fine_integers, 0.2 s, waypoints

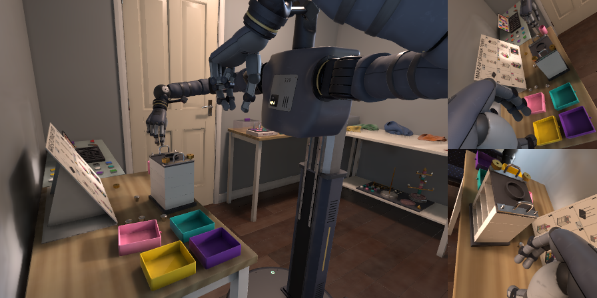R 454 -348 190, -1 1 -100, 42 91 1, 32, tips 15 23 124, 23 70 126, 6 71 126, -10 40 66, -21 39 60. L 420 249 397, 0 0 -100, -34 94 0, 26, tips 15 -26 124, 24 -67 125, 6 -67 125, -10 -40 66, -21 -39 60. Base. Camera 649 680 437, -41 -87 -26, -91 42 3
45416,-34754,18999,-6739,-30591,-116,3204,1487,2320,12434,2332,6993,12574,604,7055,12559,-991,4032,6605,-2108,3867,6001,41967,24891,39744,5467,-30933,-37,2611,1473,-2605,12430,2386,-6697,12544,638,-6734,12500,-972,-4034,6618,-2109,-3882,5983,0,0,0

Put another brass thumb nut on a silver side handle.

46451,-39646,9999,-11064,-29396,-29,3167,1496,2298,12436,2428,6947,12570,596,6937,12480,-998,4032,6575,-2082,3859,6007,41878,24910,39789,5467,-30973,62,2609,1490,-2591,12431,2384,-6703,12543,618,-6818,12498,-976,-4061,6606,-2083,-3874,5979,-21,0,7
